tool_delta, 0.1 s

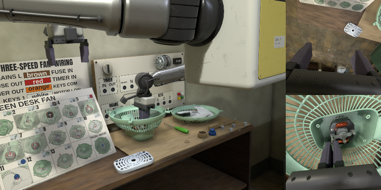R -13 326 1060, -5 100 -2, -57 -2 82, 5. L -232 29 748, 0 100 0, 78 0 62, 94. Base. Camera 431, -1 20 98, 100 6 0

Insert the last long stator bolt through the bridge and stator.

R499501500500500497495 L500500500 B500500500
